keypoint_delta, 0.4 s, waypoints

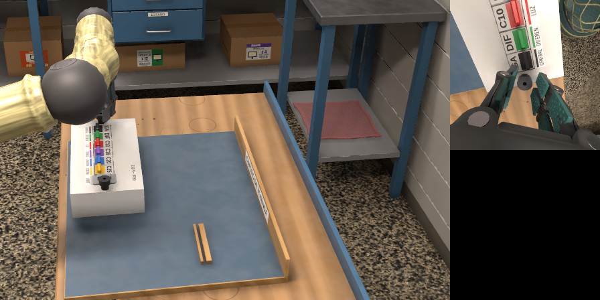R -283 924 1559, 0 100 -1, -94 0 34, 35. Camera 1050, 2 55 83, 100 -4 0

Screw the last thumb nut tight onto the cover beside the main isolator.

R499500500462500489540501512
